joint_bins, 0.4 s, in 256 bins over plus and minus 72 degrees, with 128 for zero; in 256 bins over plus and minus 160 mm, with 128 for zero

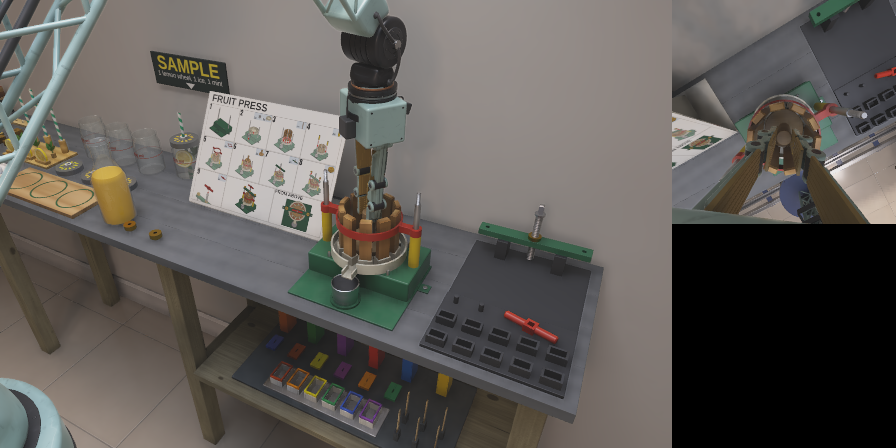R joints 15 38 103 0 40 22, 770 -197 164, 0 0 -100, -60 -80 0, 27. Torso joints 152. Camera -55 -586 737, 72 41 -56, 48 -88 -2

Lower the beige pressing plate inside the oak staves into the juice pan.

128 129 129 128 126 128 35 128
